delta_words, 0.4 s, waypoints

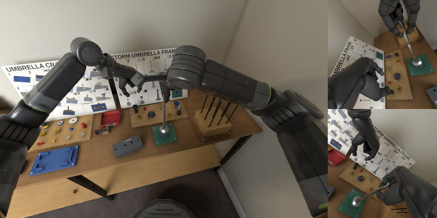R 4 335 360, -2 100 8, -23 -9 97, 3, tips 15 33 125, 16 58 126, 6 45 63, -10 43 56, -22 41 51. L -130 371 429, 0 100 0, -83 0 -56, 20, tips 15 -22 124, 15 -71 125, 6 -44 74, -10 -40 66, -22 -39 60. Base. Head 1 44. Camera 593, 0 74 67, 100 0 0

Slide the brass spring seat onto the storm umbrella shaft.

R right 0 open 7t500496500i499507500m500498509r500498505l500498505 L right 0 open 1t500500500i500500500m500500500l501500499 B500500500 E499500
